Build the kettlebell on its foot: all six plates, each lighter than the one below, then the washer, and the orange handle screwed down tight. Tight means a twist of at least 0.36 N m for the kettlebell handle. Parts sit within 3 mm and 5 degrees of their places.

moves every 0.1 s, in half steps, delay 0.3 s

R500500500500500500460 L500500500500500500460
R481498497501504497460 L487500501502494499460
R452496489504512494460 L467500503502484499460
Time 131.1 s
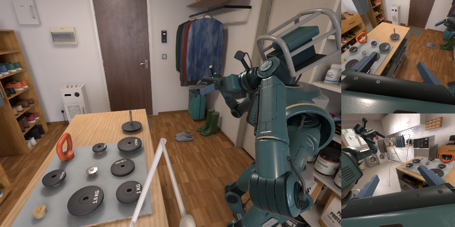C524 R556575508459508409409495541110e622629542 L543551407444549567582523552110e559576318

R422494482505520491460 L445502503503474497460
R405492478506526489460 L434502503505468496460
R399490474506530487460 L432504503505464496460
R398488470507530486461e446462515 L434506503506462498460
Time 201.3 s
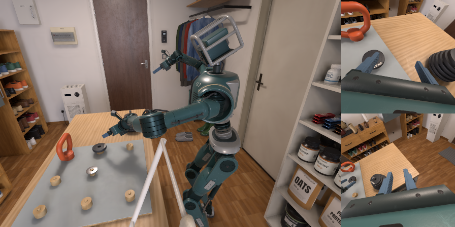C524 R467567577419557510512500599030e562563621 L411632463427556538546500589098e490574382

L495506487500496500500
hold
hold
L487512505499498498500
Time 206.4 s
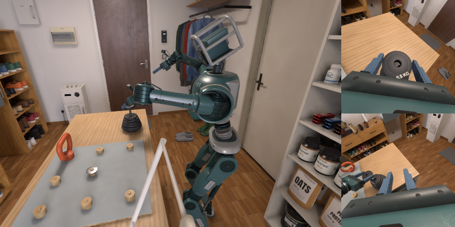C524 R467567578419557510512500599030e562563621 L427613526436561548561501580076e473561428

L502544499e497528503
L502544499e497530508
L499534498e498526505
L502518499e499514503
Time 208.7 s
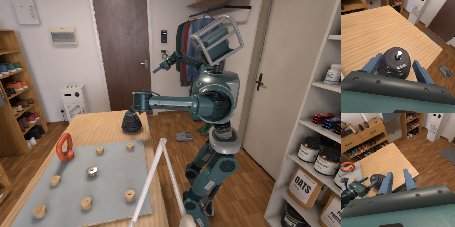C524 R467567577419557510512500599030e562563621 L433622523436560548561500579079e473566424

L479512388499482498500e523502418
L479524388499482498500e525510423
L481528387499482498500e530512424
L480530385499482498500
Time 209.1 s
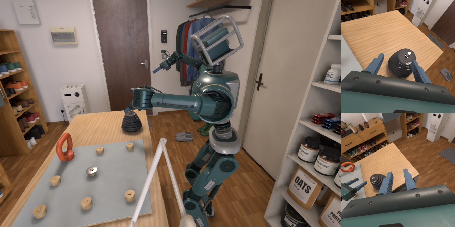C524 R467567577419557510512500599030e562563621 L432614504433561542553500585074e477559407

L481528387499482498500
L481528389499482498500e540518432
L481528389499482498500e542512438
L481528387499482498500e545512441
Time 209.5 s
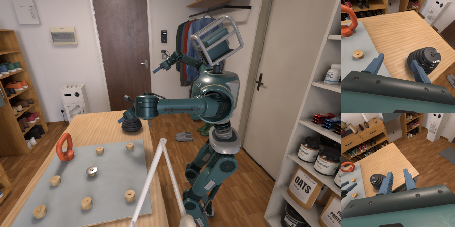C524 R467567577419557510512500599030e562563621 L428619481429562533542500591074e484563391

L481530387497482499500e548516442
L481528387497482499500e548516448
L481528387499482498500e548514453
L481528387499482498500e545514461
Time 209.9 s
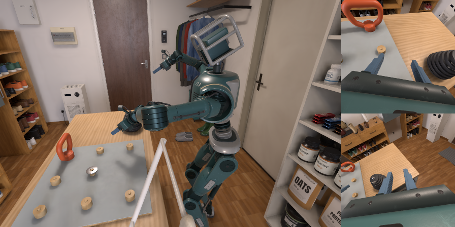C524 R467567577419557510512500599030e562563621 L423625458426563524530499595074e494566378

L483528386499482498500e542510466
L483528388499482498500
L482524391499482498500e540522471
L486524406497484499500
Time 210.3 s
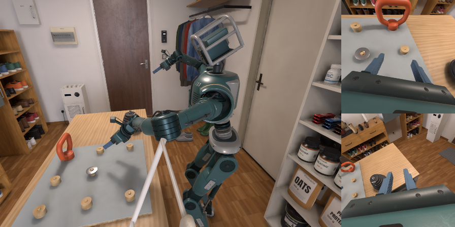C524 R467567577419557510512500599030e562563621 L419631434424564514518500598074e503569369

L490518426498488501500
L493508460500494500500
L498504484
hold
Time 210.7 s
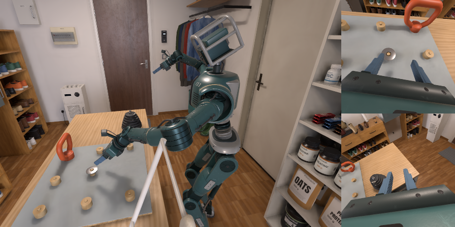C524 R467567577419557510512500599030e562563621 L416636415424565505507500600074e509572365

hold
hold
hold
hold
L499500503
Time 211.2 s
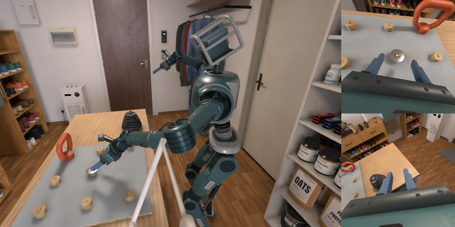C524 R467567577419557510512500599030e562563621 L415637410424565503504500600074e511573364

hold
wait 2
L487514501
L474528500
L467536498
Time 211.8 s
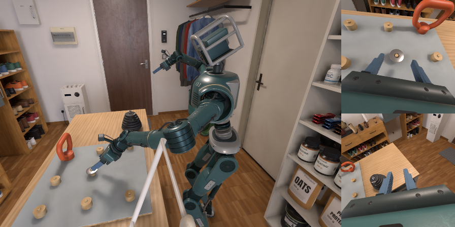C524 R467567577419557510512500599030e562563621 L415637410424565503504500600074e510573364

L467534498
L468532500501498502500
L472526500
L482518499
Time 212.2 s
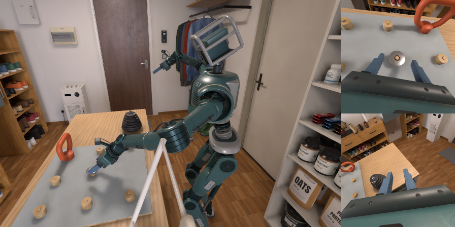C524 R467567577419557510512500599030e562563621 L409643410424565503504500600074e506574367

hold
hold
L501498502500500500463
hold
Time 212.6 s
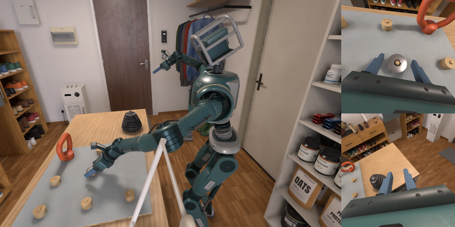C524 R467567577419557510512500599030e562563621 L405648410423564503503500600074e501577370

L500500500
hold
hold
hold
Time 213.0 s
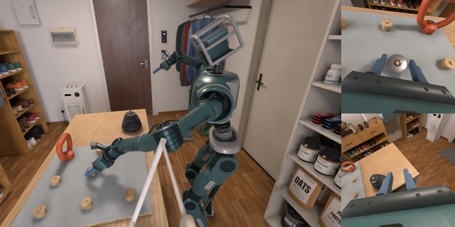C524 R467567577419557510512500599030e562563621 L405647410423564503503500600052e501577370

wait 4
L499500498
hold
hold
hold
L500480500e503486497
L501460504e504474494
L503454523500504500500
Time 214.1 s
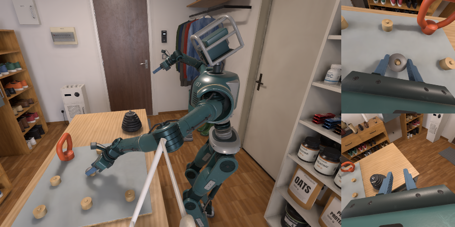C524 R467567577419557510512500599030e562563621 L405647410423564503503500600047e502577370

L508462546500510500500
L511464577500514500500
L516464599500518500500e481482516
L519464611500520500500e471482524
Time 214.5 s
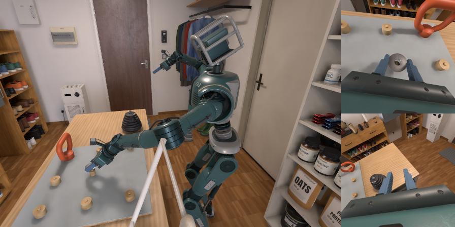C524 R467567577419557510512500599030e562563621 L405640413423564504505500600047e502573370

L519464613500522500500e470484527
L519466613500522500500e469482530
L519464613500522500500e467480535
L519464613500520500500e463478543
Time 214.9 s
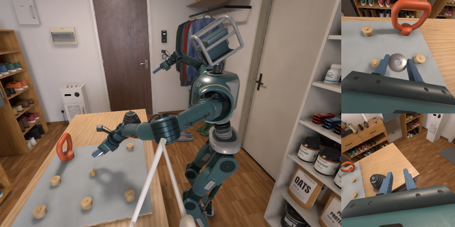C524 R467567578419557510512500599030e562562621 L409633433425564514518500598047e497569374

L519464611500520500500e464478545
L519464611502522499500e462478552
L519462613502522499500e465478553
L519464613500522500500e465476559
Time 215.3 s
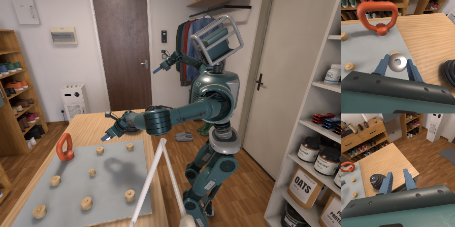C524 R467567577419557510512500599030e562563621 L414626456427564525533500595047e489565383

L519464611500522500500e467478563
L519462613503520501500e470480564
L520464608503520501500e474478564
L518470594500518500500
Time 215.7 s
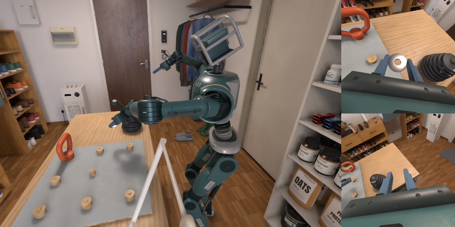C524 R467567577419557510512500599030e562563621 L418618479433565536547500588047e482560395

L511474571500514500500
L507486540
hold
hold
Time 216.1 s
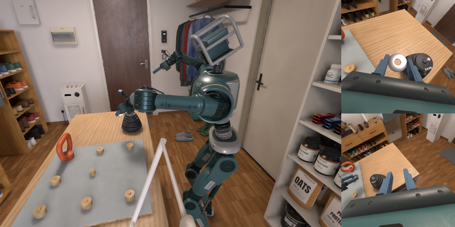C524 R467567578419557510512500599030e562563621 L422611500438564545558500581047e478556407

hold
L504502522
L510504548
L517506571e484502562
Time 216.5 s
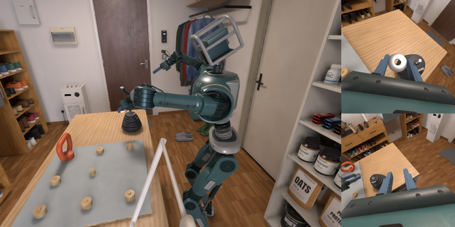C524 R467567577419557510512500599030e562563621 L423610503439564546560500580047e478556408

L520508576e485504571
L518508572e489502569
L515510559e492508555
L510518541
